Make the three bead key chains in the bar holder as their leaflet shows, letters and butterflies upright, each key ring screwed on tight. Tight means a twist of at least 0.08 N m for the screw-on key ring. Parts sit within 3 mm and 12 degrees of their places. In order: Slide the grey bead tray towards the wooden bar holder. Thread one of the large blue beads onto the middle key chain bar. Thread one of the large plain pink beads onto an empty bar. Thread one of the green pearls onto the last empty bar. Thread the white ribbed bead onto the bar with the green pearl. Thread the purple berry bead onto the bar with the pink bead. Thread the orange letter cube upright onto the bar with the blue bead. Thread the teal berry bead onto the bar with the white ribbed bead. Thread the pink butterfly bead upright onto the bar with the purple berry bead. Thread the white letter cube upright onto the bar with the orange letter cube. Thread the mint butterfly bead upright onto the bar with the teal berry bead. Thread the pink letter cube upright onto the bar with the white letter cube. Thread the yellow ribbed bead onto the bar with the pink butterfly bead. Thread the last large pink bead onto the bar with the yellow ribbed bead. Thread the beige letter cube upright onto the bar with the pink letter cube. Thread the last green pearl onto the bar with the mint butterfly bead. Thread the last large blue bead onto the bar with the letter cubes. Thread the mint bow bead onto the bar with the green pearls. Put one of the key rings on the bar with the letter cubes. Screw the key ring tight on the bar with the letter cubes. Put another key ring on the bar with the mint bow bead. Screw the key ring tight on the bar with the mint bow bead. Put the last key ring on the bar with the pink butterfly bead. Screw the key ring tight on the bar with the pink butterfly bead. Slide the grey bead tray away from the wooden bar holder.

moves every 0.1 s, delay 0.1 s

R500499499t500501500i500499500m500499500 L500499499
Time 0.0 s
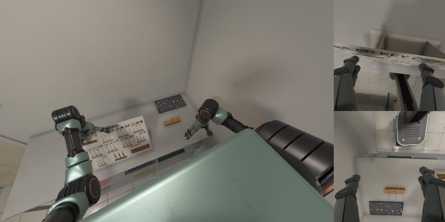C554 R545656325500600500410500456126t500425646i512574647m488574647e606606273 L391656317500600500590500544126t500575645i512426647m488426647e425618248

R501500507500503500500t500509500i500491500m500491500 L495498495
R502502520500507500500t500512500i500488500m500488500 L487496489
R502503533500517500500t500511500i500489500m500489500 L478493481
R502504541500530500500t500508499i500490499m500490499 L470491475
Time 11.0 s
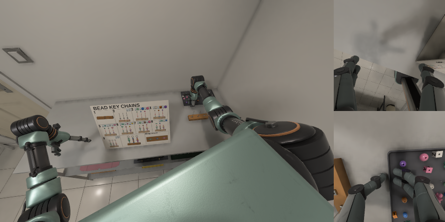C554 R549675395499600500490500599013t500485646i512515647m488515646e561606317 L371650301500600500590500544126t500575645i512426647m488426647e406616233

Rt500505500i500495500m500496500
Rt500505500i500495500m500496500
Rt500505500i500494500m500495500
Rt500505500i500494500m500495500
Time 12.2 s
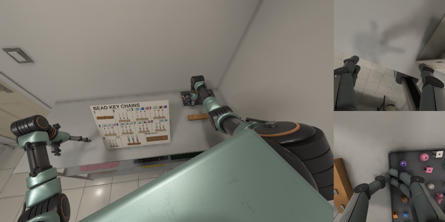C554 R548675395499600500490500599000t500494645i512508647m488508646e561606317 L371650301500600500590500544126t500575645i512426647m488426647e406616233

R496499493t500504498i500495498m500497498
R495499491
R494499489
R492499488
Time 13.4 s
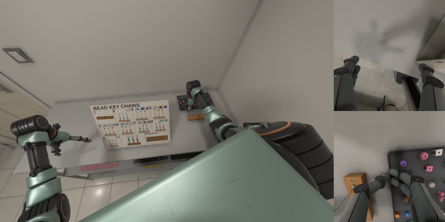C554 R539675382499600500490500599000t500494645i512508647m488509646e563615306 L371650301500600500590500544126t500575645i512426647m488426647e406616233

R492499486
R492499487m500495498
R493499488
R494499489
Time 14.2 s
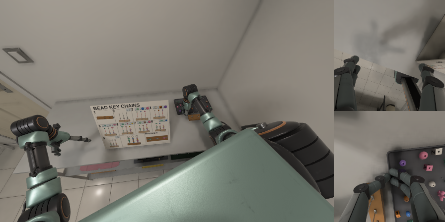C554 R533675373500600500490500599000t500494645i512508647m488509646e562619299 L371650301500600500590500544126t500575645i512426647m488426647e406616233

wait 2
Rt500503499i500496499m500496499
Rt500501500i500498500m500498500
Rt500499500i500501500m500501500
Rt500498500i500502500m500502500
Rt500497499i500503499m500503499
Rt500496500i500504500m500504500
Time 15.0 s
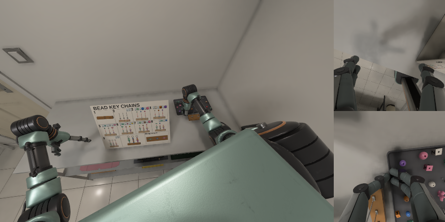C554 R533675372499600500490500599000t500492645i512509647m488510647e562619298 L371650301500600500590500544126t500575645i512426647m488426647e406616233

Rt500493500i500505500m500506500
R501499499m500503501
Rm500501500
hold
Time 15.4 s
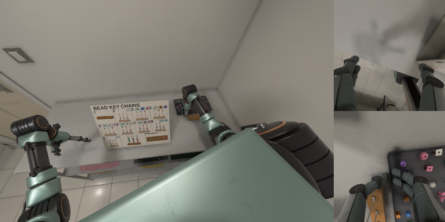C554 R533675372499600499490500599011t500486645i512514647m488515646e562619298 L371650301500600500590500544126t500575645i512426647m488426647e406616233

hold
Rt500499500
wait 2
R500488500500499500500
R501478502500497500500
R502474512500487500500
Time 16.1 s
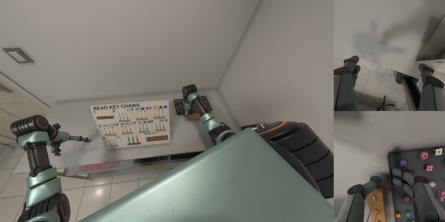C554 R533674372499600500489500599014t500484645i512515647m488515646e563619299 L371650301500600500590500544126t500575645i512426647m488426647e406616233

R503477522500476500500
R504481530500468500500
R505484535500462500500
R505486537500460500500
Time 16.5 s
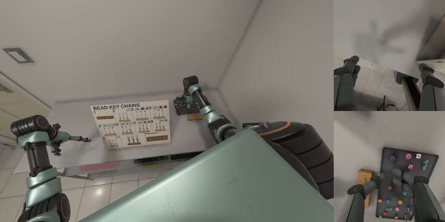C554 R534664382499600499458500591014t500484645i512515647m488515646e561614307 L371650301500600500590500544126t500575645i512426647m488426647e406616234

R504488537501459500500
R504490535501462500500
R505490535501465500500
R504492530501477500500
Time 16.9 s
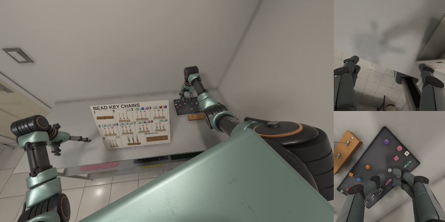C554 R536659398500600499415500552014t500484645i512515647m488515646e555604321 L371650301500600500590500544126t500575645i512426647m488426647e406616233

R503494522501488499500
R501496510
R500497502501499500500
hold
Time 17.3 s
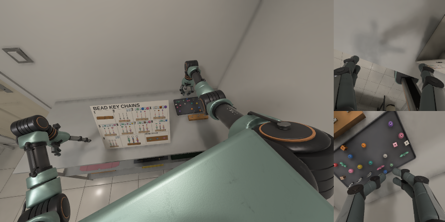C554 R537657408500600499405500531014t500484645i512515647m488515646e550592329 L371650301500600500590500544126t500575645i512426647m488426647e406616233

hold
hold
hold
B498496502
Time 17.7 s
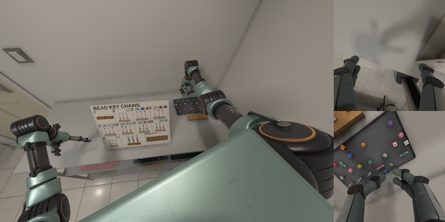C554 R537657408500600500405500531014t500484645i512515647m488515646e550593329 L371650301500600500590500544126t500575645i512426647m488426647e406616233

B494484509
B488470518
B485460524
R507500499 B484458525
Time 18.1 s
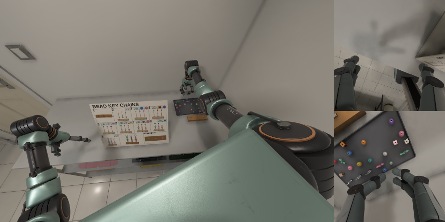C554 R538657408501600500405501531014t500484645i512515647m488515646e551593328 L372651301501600500590499544126t500575645i512426647m488426647e406616234

B487466520
B491479512
hold
hold
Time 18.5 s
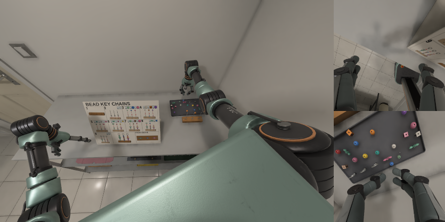C554 R536657408499600500405499531014t500484645i512515647m488515646e546592329 L370650301499600500590501544126t500575645i512426647m488426647e403616233

hold
hold
hold
hold
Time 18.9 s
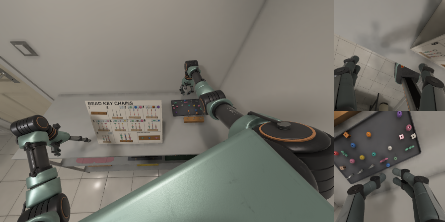C554 R538657408500600500405500531014t500484645i512515647m488515646e551593329 L372651301500600500590500544126t500575645i512426647m488426647e407616233

hold
hold
hold
hold
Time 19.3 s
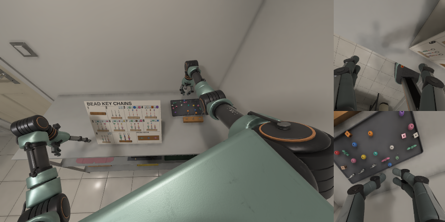C554 R537657408500600500405500531014t500484645i512515647m488515646e550593329 L371650301500600500590500544126t500575645i512426647m488426647e406616233

R501501498 L501501499
R502508498e499507501 L501507499e500508502
R501516498e498515502 L501516499e500517502
R500520499e498519502 L500521499e500521502
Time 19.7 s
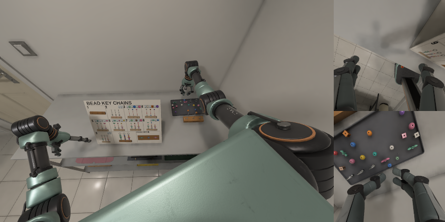C554 R537657408500600500405500531014t500484645i512515647m488515646e550592329 L371651301500600500590500544126t500575645i512426647m488426647e406615233

R499520499e498519502 L500521499e500521502
R500515499e499517501 L500516499e499518502
R501508498e499510501 L500508498e499510502
hold
